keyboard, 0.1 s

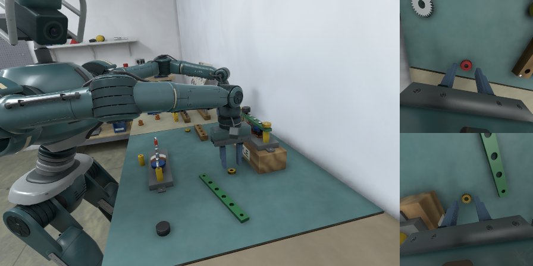R 69 346 595, 0 100 0, -98 0 -22, 37. L 93 347 1046, 0 100 0, -98 0 -22, 42. Base. Camera 384, -3 37 93, 100 8 0

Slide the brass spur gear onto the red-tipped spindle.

R> f6
